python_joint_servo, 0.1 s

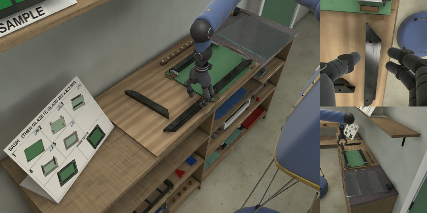R joints 91 36 -111 124 -73 -11 5, 574 -140 92, 0 0 -100, -99 17 0, 50, tips 0 -37 177, 15 36 178, -15 35 178. Torso joints 835. Base. Camera 162 823 1124, 37 -58 -73, -84 -54 0
arm.servo_j([1.589, 0.633, -1.941, 2.161, -1.269, -0.185, 0.093])
arm.gripper.move(0.050)
arm.move_thumb(0.000, -0.037, 0.177)
arm.move_index(0.015, 0.036, 0.178)
arm.move_middle(-0.015, 0.035, 0.178)
torso.move(0.835)
base.move(0.000, 0.000, 0.000)

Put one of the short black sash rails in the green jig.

arm.servo_j([1.595, 0.603, -1.954, 2.149, -1.249, -0.186, 0.108])
arm.gripper.move(0.051)
arm.move_middle(-0.015, 0.036, 0.178)
torso.move(0.829)
